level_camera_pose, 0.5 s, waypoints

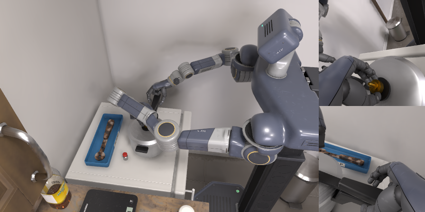R -40 890 984, -24 92 -31, -95 -17 26, 44, tips 15 17 125, 23 76 125, 7 76 125, -10 40 66, -21 39 60. L -82 878 814, 0 100 1, -89 1 -45, 20, tips 16 -29 124, 24 -66 125, 5 -62 124, -10 -43 56, -22 -42 51. Base. Camera 1894, -1 68 73, 100 2 0
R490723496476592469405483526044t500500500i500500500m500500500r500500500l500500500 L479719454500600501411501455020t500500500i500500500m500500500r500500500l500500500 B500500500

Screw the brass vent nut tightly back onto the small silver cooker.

R490722496i500500501 L480719454500600500409500458006t500490497i498507498m500502499l501501500 B501499500
